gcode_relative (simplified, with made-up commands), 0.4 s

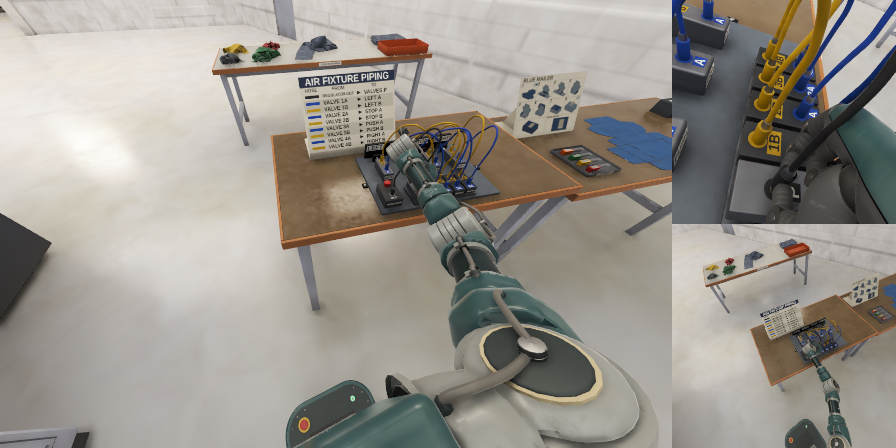R 607 -574 928, 23 -15 -96, -43 -90 4, 2, tips 17 34 107, 19 59 109, 6 45 63, -10 42 56, -20 38 54. Base. Head -23 50. Camera 124 -35 1484, 59 -24 -77, -39 -92 0

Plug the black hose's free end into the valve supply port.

G91 G1 X-1.1 Y0.1 Z-4.9 A0.0 B0.0 C0.0 S0.0
